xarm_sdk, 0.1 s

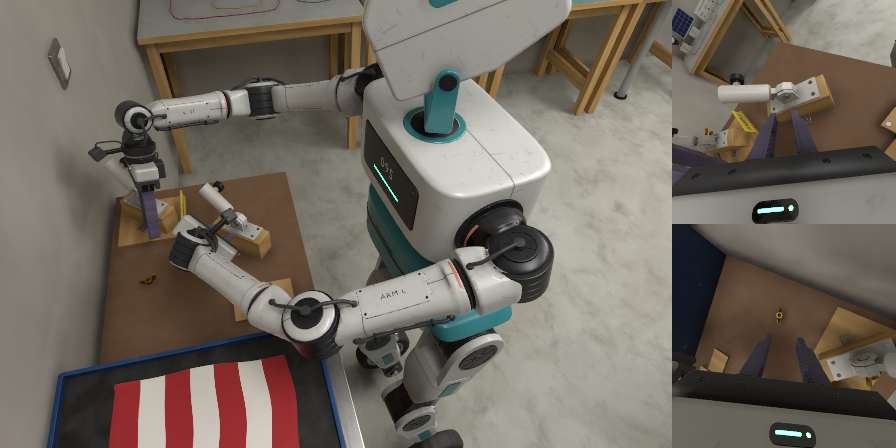R 586 -294 114, 15 34 -93, 16 -94 -31, 46. L 437 -243 89, -26 -70 -67, -60 66 -45, 27. Base. Camera 446 542 944, -24 -63 -74, -94 35 0
right.set_servo_cartesian([585.7, -293.8, 113.6, -161.5, -11.3, 6.2])
right.set_gripper_position(307)
left.set_servo_cartesian([436.8, -243.5, 88.9, -145.9, -35.9, -159.5])
left.set_gripper_position(176)
base.move(0.0, 0.0, 0.0)

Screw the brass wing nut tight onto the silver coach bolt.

right.set_servo_cartesian([611.8, -258.9, 104.2, -169.8, -6.5, 7.5])
left.set_servo_cartesian([436.2, -242.5, 88.3, -149.0, -34.9, -157.2])
